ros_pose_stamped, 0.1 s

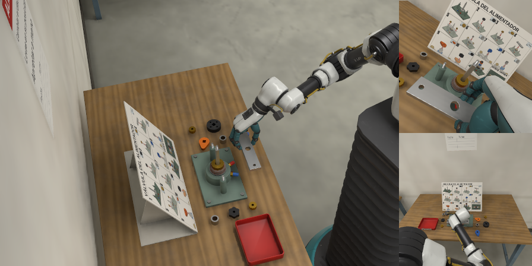R 401 -356 128, 4 13 -99, 97 -26 1, 34, tips 14 22 124, 24 71 125, 6 71 125, -10 43 56, -22 42 51. Base. Camera 1062 681 1562, -28 -61 -74, -88 48 -5
pose: {position: {x: 0.4014, y: -0.3564, z: 0.1284}, orientation: {x: -0.791, y: -0.608, z: -0.057, w: 0.039}}
gripper: {position: 0.0340}
thumb: {thumb_x: 0.0144, thumb_y: 0.0224, thumb_z: 0.1239}
index: {index_x: 0.0235, index_y: 0.0713, index_z: 0.1252}
middle: {middle_x: 0.0064, middle_y: 0.0715, middle_z: 0.1249}
ring: {ring_x: -0.0098, ring_y: 0.0430, ring_z: 0.0561}
little: {little_x: -0.0222, little_y: 0.0420, little_z: 0.0509}
base: {forward: 0.0000, left: 0.0000, turn_left: 0.000}

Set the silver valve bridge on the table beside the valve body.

pose: {position: {x: 0.3765, y: -0.3501, z: 0.0767}, orientation: {x: -0.791, y: -0.607, z: -0.060, w: 0.044}}
gripper: {position: 0.0191}
thumb: {thumb_x: 0.0184, thumb_y: 0.0534, thumb_z: 0.1139}
index: {index_x: 0.0217, index_y: 0.0558, index_z: 0.1212}
middle: {middle_x: 0.0054, middle_y: 0.0565, middle_z: 0.1199}
ring: {ring_x: -0.0098, ring_y: 0.0432, ring_z: 0.0560}
little: {little_x: -0.0218, little_y: 0.0420, little_z: 0.0508}
base: {forward: 0.0000, left: 0.0001, turn_left: 0.000}
